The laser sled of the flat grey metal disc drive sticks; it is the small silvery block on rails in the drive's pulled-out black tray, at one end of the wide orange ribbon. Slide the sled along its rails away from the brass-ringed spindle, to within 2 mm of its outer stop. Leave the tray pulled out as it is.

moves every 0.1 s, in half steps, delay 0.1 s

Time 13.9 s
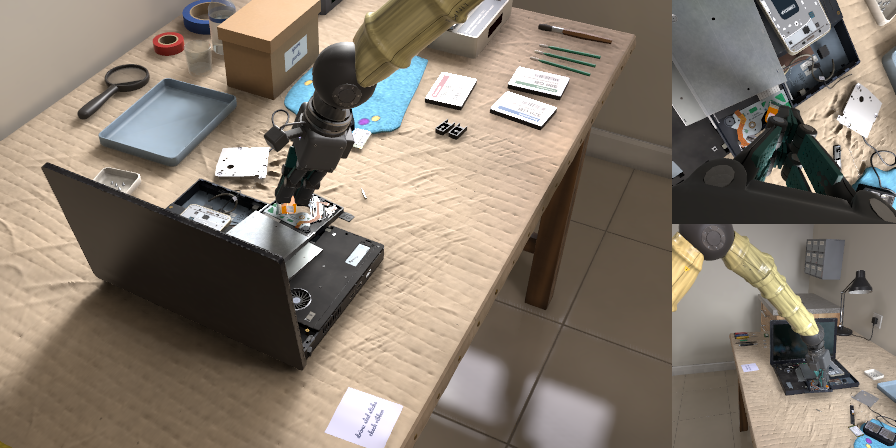C542 R483703494467594510479482596000e594570480

hold
hold
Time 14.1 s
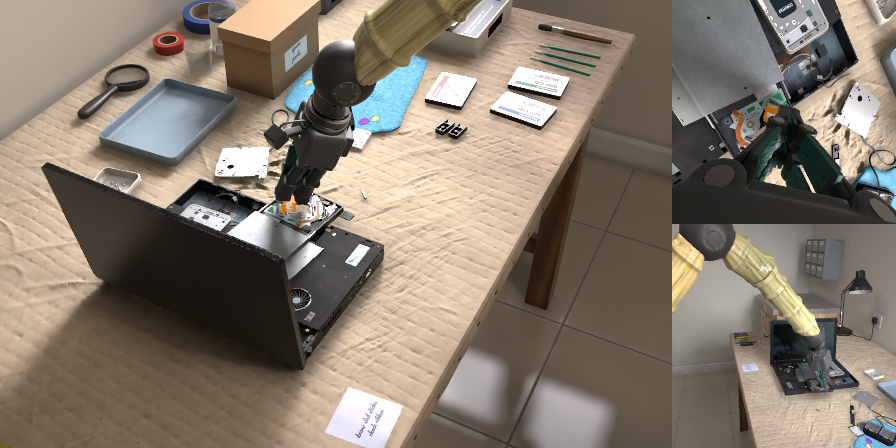C542 R483703495467594510479482596000e594570480

R500496500
R500490500
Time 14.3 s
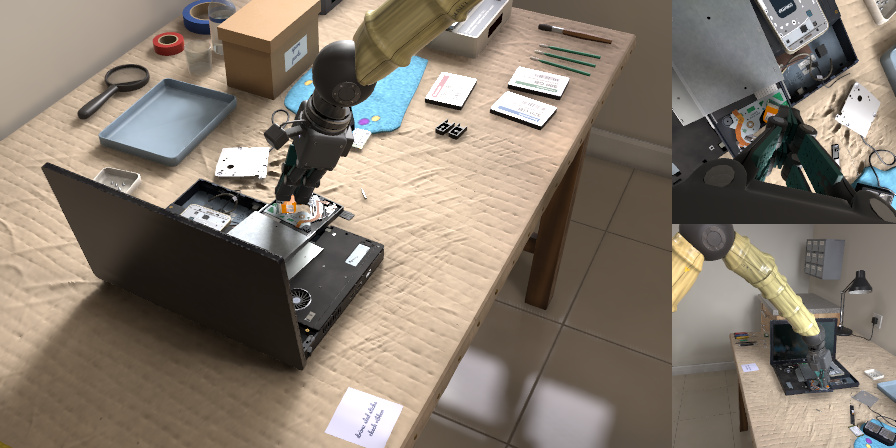C542 R483703495467594510479482596000e594570480

R503478499
R505464497500500500540
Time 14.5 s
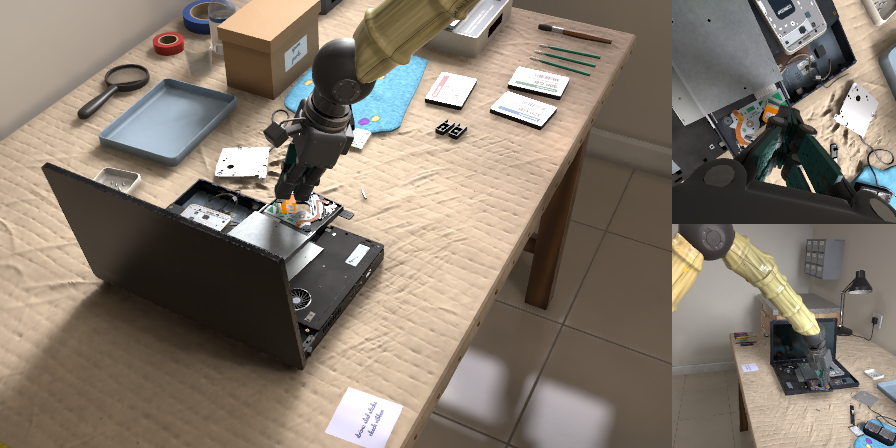C542 R483701495467594510479482596000e595569480

R512448495500500500540
R519436493500500500540
